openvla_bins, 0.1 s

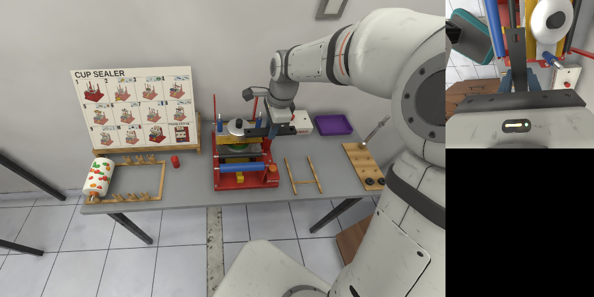R 150 -55 647, 0 59 80, -8 -80 59, 29. Base. Head 36 53. Camera 736, 0 -60 -80

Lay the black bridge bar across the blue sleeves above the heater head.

114 116 124 129 130 128 37 128 128 128 128 128
